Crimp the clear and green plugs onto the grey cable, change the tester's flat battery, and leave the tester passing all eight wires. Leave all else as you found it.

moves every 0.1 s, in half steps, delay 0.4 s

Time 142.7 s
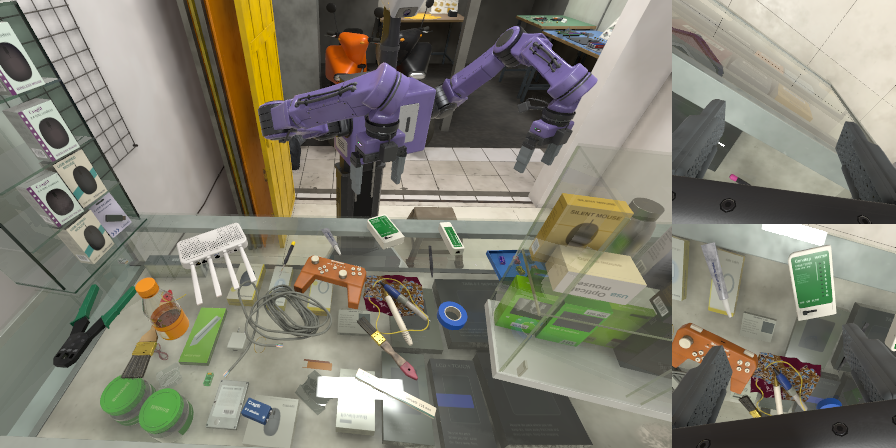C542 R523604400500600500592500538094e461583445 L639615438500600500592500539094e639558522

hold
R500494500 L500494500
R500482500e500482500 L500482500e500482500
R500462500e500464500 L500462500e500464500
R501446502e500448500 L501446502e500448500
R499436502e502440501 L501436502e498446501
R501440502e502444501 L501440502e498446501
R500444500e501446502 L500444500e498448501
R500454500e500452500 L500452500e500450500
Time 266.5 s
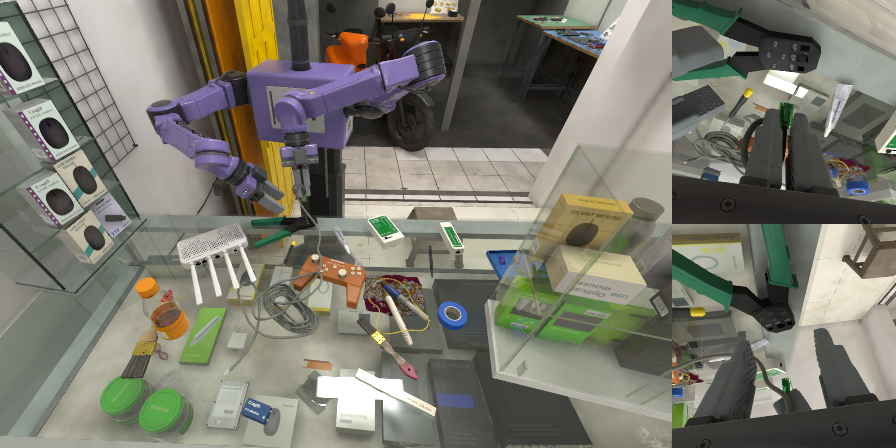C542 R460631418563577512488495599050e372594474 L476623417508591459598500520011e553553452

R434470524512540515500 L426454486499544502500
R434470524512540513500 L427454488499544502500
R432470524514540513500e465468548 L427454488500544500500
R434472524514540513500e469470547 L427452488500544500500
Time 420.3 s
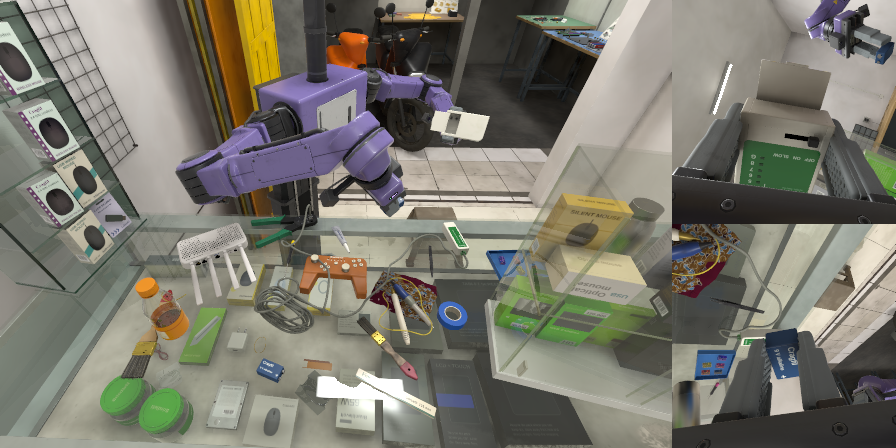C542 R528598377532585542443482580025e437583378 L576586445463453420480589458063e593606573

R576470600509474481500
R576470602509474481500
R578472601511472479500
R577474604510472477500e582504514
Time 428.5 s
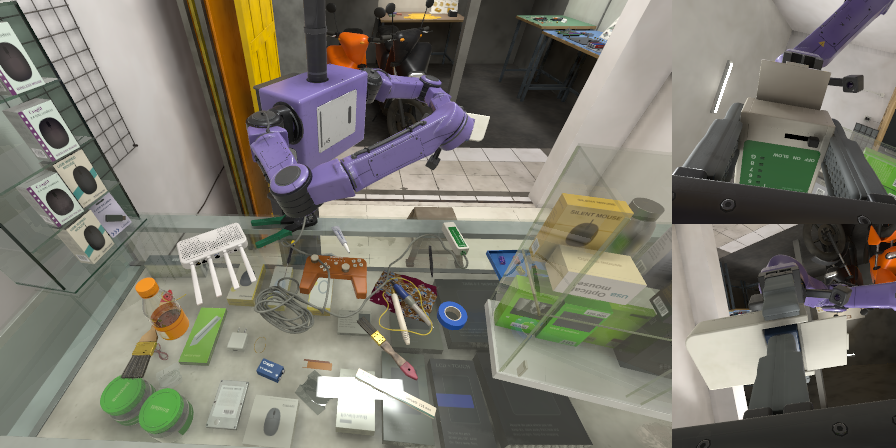C542 R577588445537538585408500540000e479594381 L577586446463453420480588458063e592607574

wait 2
R496492499
R484484488
R471478485499500502500
R460480488493500504500
R449482503487500506500
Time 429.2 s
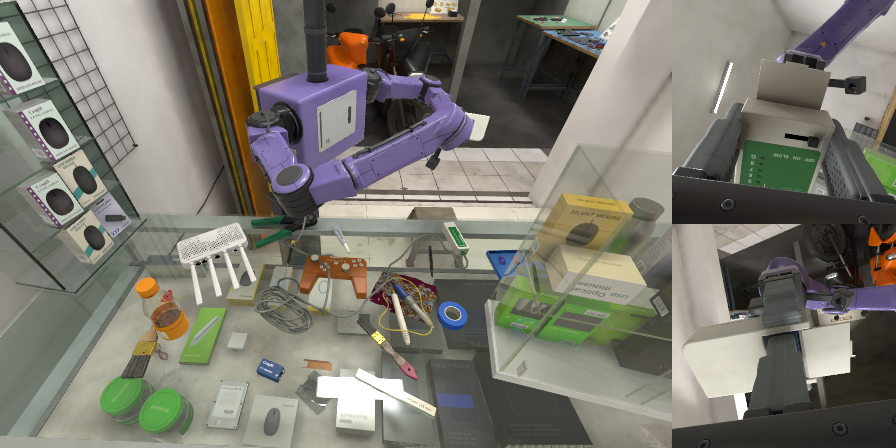C542 R578589446537539584409500541000e479594381 L577587446463453419480588458063e592607575

R445486512485500506500
R460490513489500505500
hold
hold
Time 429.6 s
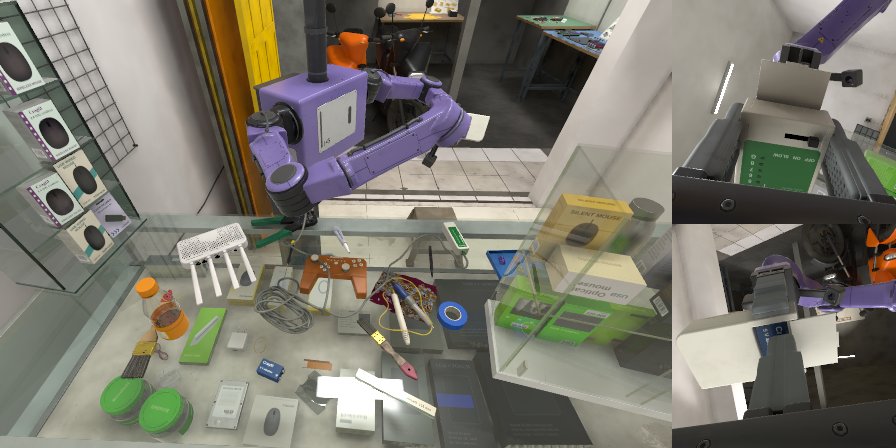C542 R572585443536541584409499540000e475591379 L576586445463453420480588457063e592607573

hold
hold
R478502518
R462506535
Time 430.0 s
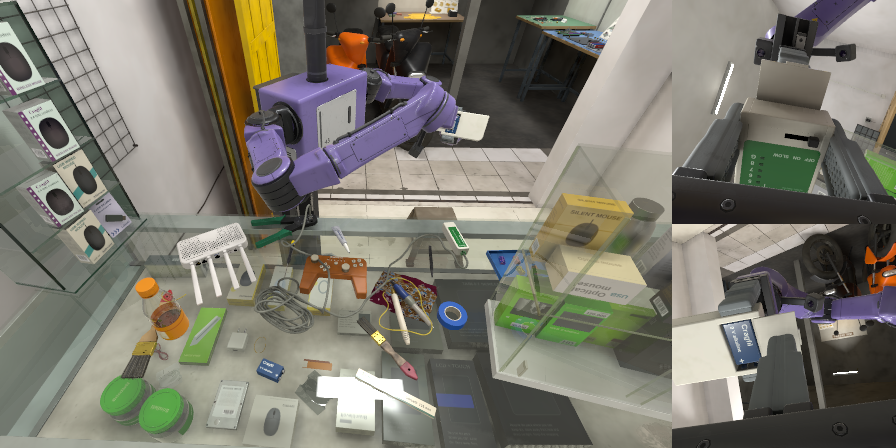C542 R566584445536547581409499541000e471588379 L576586446463453420480588457063e592607573

R466512542e482508494
R485514537e498510499
R508512523
R523510508
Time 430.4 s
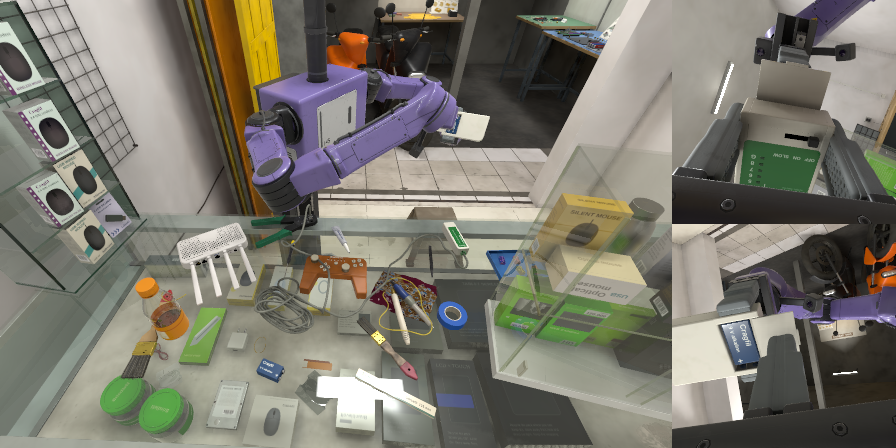C542 R564584447535547581409499540000e469588378 L576586445463453420480588457063e592607573

R530504496
R530502490
R529500486
R529500486
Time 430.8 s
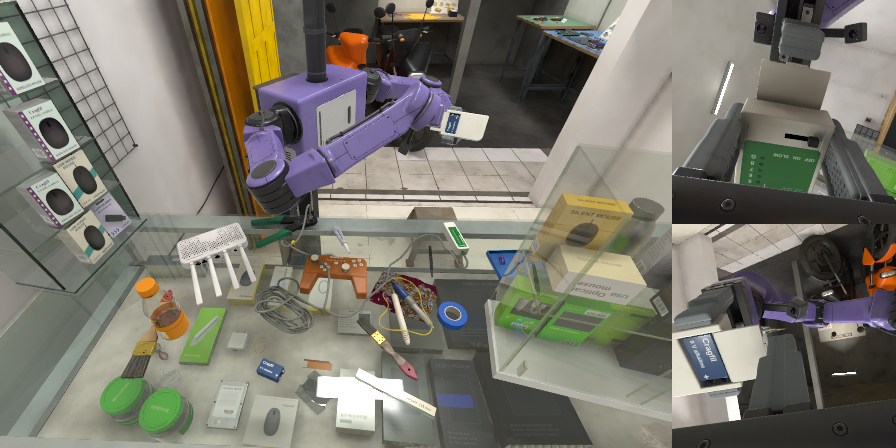C542 R562586452535547581409499541000e470589378 L576586445463453420480588457063e592607573

R529500486
R528500488
R521500492
R511500495
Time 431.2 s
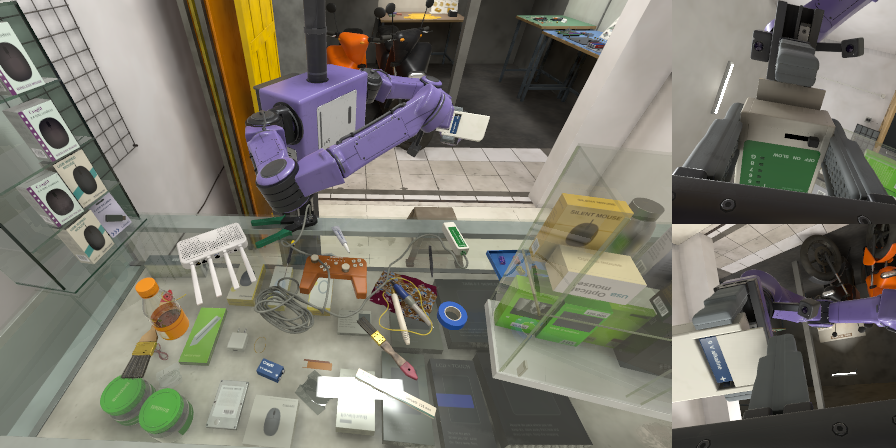C542 R568587451535547581408499540000e474589379 L576586445463453420480588457063e592607573

R494500500
R482498503
R478492495
R479486483e480500493
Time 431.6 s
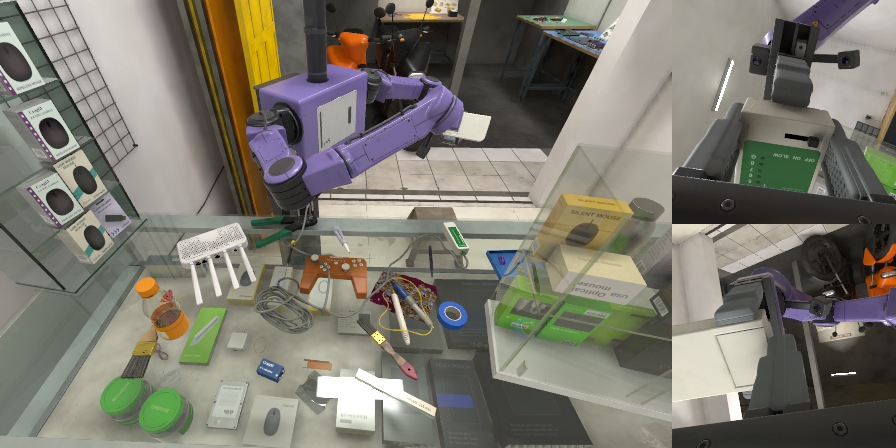C542 R571587449534547581408499539000e477589380 L577586445465453419480588457063e592607574

R485480467e486502495
R491480459
R496484468
hold
